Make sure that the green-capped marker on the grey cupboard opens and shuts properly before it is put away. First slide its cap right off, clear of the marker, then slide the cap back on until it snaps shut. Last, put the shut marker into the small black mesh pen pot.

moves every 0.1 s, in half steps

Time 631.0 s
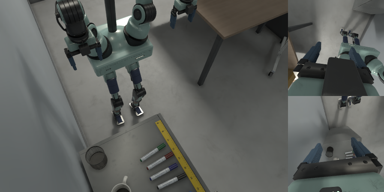C559 R448663382500600500588500547094e416614449 L549680460500600500412500453094e510618524

Re469508482
Re472508485
Re475508483 L500500500
R502500500500498500460e477506483 L499500496
R508510489500492500460e482506476 L494508478496506499500
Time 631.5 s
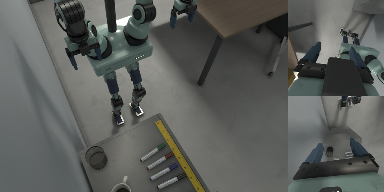C559 R448663382500600500588500548071e410615445 L549681460500600500412500453094e510618524

R519524475498484502460 L488516455490514500500
R532544459496472501474 L480528423484524501500
R545558445494462501500 L472538397478532500500
R551568436494454501500 L468544380473536501500
R556570431494452501500 L465546371471538501500
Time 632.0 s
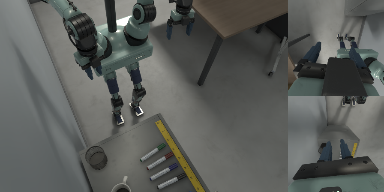C559 R455673372500600497575502566030e410617435 L545687442499599487405495471094e516617519

R556572431494450501500 L465546369471540501500
R556572431492450500500 L464546367471540501500
R556572431492450500500 L462546367469540500500
R556572429492452500500 L462546367469540500500
R556574429492452500500 L462546369469540500500
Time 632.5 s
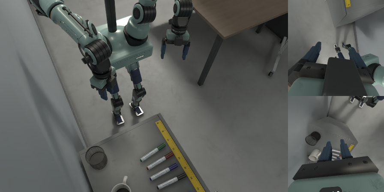C559 R467688358501600492547507588030e415623419 L537697415492595469400491500094e528617505

R556574429492450500500 L464546369469540500500
R558574431492450500500 L462544369469540500500
R558572431494450501500 L462544369469540500500
R558572431494452501500 L463544371469538500500
R556572431492452500500 L464542377471536501500
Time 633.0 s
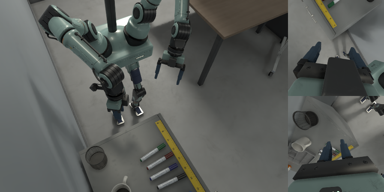C559 R479704343504599488514511598030e423632403 L529706388480587454405494529094e539622485

R556574431492450500500 L472536399476530500500
R558574431492450500500 L478526425482524501500
R558572431492450500500 L488514455
R558572431492452500500
R558572431492452500500
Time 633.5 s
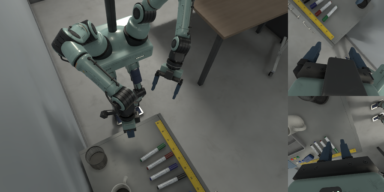C559 R491719329508599485478516596030e432646390 L526710376474582449409497542094e545628473

R555572433492452500500
R555570435494452501500
R552566439494454501500
R544556449494462501500
R532544459494472501500
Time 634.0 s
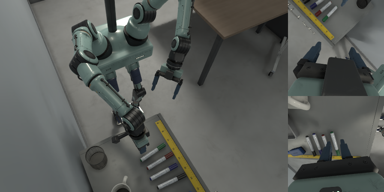C559 R501732317512598484449520584030e444665382 L526710376474582449409497542094e545628473

R519526475496482499500
R510512488498492500500
hold
hold
hold
R501514496
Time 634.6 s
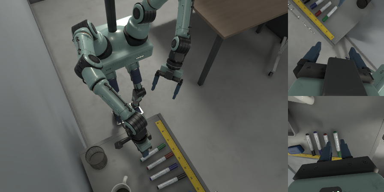C559 R503735314513598484445521581030e448670381 L526710376474582449409497542094e545628473

R501528492
R504550489
R507562485500502500500
R507562485
R506554489
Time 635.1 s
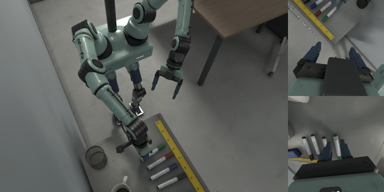C559 R504744312512598484445520581030e451676380 L526710376474582449409497542094e545628473

R506542491
R505534495
R503522496
hold
hold
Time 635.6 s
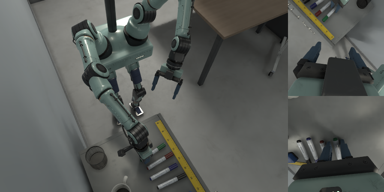C559 R505750311513598484445521581030e453681380 L526710376474582449409497542094e545628473

hold
R500500500500500500471
hold
hold
hold
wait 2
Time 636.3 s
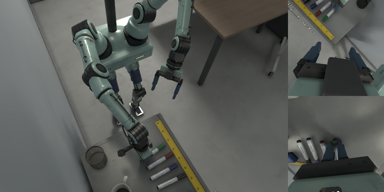C559 R505750311513598484445521581015e453681380 L526710376474582449409497542094e545628473

R500484500 L495508481496506499460
R498464502 L487516459490514498460
R493434505498500502500 L477526427484524499460
R484414509495498505500e472440507 L469534403478530500486
R468404516492494513500 L464540387473536501500
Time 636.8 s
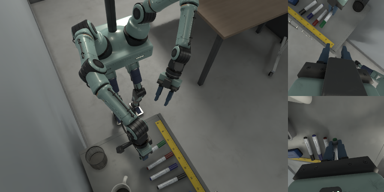C559 R503740312511598482445521580015e451675380 L522715364467577445416502554040e548634465

R451408521486492520500 L461544381471538501500
R441422521481488525500 L461542381471538501500
R437436521481488527500 L465540385473536501500
R448456517483490523500 L471534405478530500500
R461468513488494518500 L479526429482522501500
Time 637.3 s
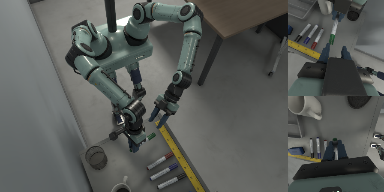C559 R492726316497595470435521573015e442658385 L515723341452567443432513572040e555657446

L487514459
hold
R498498502 L499502494
hold
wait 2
L493510493
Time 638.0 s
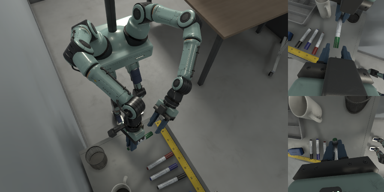C559 R490724317494595468434520573015e441655386 L514724337450565442434516574040e555663442

L486518485
L476530477
L473536471
L473534472
L480528476
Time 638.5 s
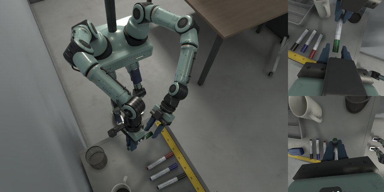C559 R490724317494595468434520573015e441655386 L510730333450565442434516574040e552668437

L486516485
hold
hold
hold
L500500500500500500460
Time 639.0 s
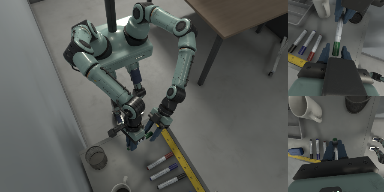C559 R490724317494595468434520573015e441655386 L508732331450565442434516574040e550670435

hold
hold
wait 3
L509502508
L517506515
L527510521
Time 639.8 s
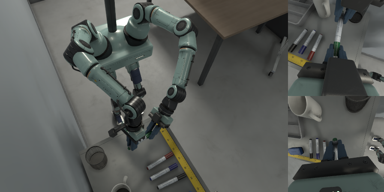C559 R491724317495595469434520572015e441655386 L509732332450564442434516574019e551670436

L534512527
L546518535
L550516540
L548516537
R500500500 L542514534
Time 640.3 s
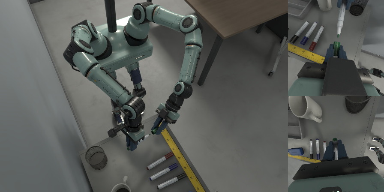C559 R490724317495595468434520573015e441655386 L518735339450564442434516574019e558670442

L528510524
hold
hold
L502500500
hold
hold
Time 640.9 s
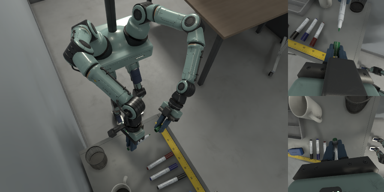C559 R490724317494595468434520573015e441655386 L521736341450565442434516574019e561670444

L500500500
L496500497
L484496489
L471490478
L461486470
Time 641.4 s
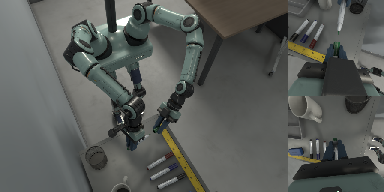C559 R490724317494595468434520573015e441655386 L518735339450565442434515574018e559670443

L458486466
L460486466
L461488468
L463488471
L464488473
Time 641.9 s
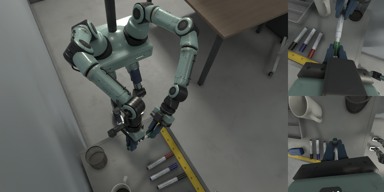C559 R490724317494595468434520573015e441655386 L510732333450565442434516574018e552670437

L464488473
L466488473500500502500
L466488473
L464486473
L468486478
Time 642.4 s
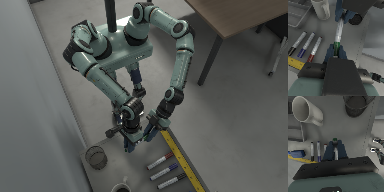C559 R488723314492594467435521573015e440655386 L506731329450565443435515574018e547670433

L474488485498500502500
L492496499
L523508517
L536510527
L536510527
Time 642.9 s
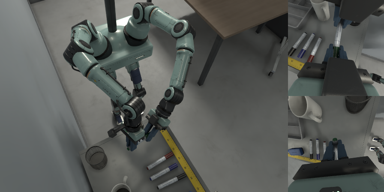C559 R490724317495595468434520573015e441655386 L506731330450564442434515574021e548670433

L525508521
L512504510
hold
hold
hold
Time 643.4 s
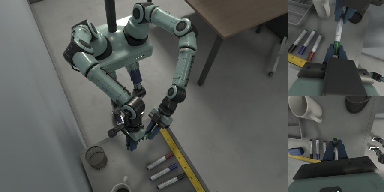C559 R490724317494595468434520573015e441655386 L509732332450564442434516574019e551670435

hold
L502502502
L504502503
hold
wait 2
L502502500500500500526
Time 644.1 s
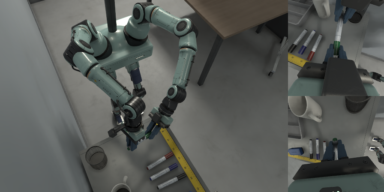C559 R491724317495595469434520572015e441655386 L509732332450564442434516574018e551670436

hold
hold
hold
L502496502
L510486514
R498498500 L523470527
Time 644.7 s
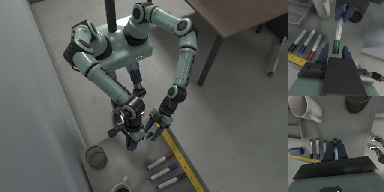C559 R490724316494595468434520573015e441655386 L510732332450564442434516574044e552670436

R490490498495500505500 L540448546
R477480494492500513500 L552432559
R459464488484500521500 L550434558
R444450483478500529500 L540448548
R432442481475502534500 L523470529
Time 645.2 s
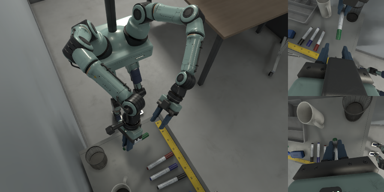C559 R485719315485591461432519571015e440651388 L518720343450564442434516574044e558660447

R427438478473502536500
R427436478473502538500
R427438478473502538500
R428440480473502538500
R426444480473502538500
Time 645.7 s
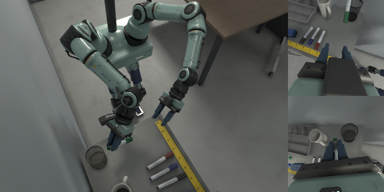C559 R470707310463575446429515569015e439644393 L520718344450564442434516574044e559659449

R428448480473500538500e487480514
R428452480473502538500
R430456481471502535500
R428462480471502535500
R432468483473500536500
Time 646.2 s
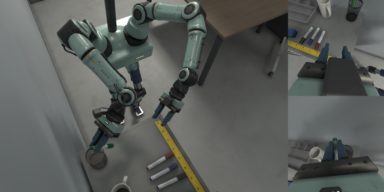C559 R455697306446551433426510567015e438641395 L520718344450564442434516574044e559659449

R436474484475500534500
R450480486478502529500
R463486489484502521500
R479492494
hold
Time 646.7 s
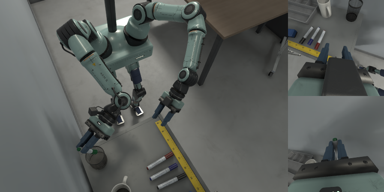C559 R445693304438530428425505566015e437641395 L520718344450564442434516574044e559659449

hold
hold
hold
R502520502
R506542503500500502500
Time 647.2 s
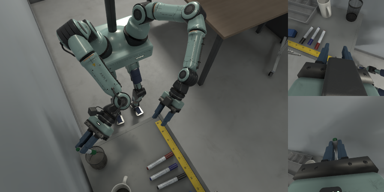C559 R445694304437530428425505567015e437641395 L520718344450564442434516574044e559659449

R509574506
R511596506
R513606507498500502500
R513606508e525556466
R511588506
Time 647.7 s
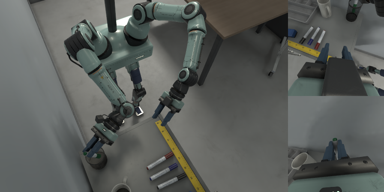C559 R447713305437528428425504567015e442649390 L520718344450564442434516574044e559659449

R507568505
R506548503
R504536503
R502522502
hold
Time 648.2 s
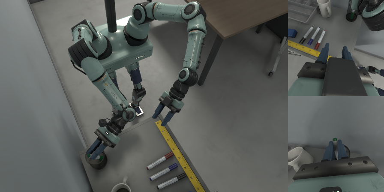C559 R448722306437528427425504566015e445655387 L520718344450564442434516574044e559659449

hold
R500504500
hold
hold
R500504500502500500527
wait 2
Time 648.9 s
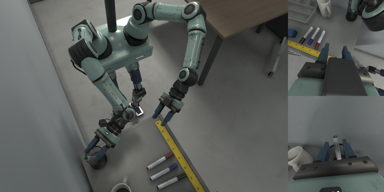C559 R448722306437528428425504567042e445656387 L520718344450564442434516574044e559659449

hold
R505492505
R512480514
R523458527500498500540
R533434541500500500540
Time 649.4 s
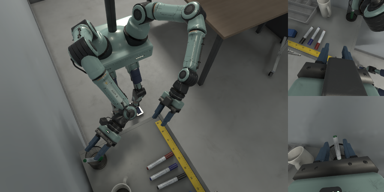C559 R449720308437528428425504566059e445654388 L520718344450564442434516574044e559659449

R540414546500500500535
R540404546
R534410537
R525428527
R515454517500500502500
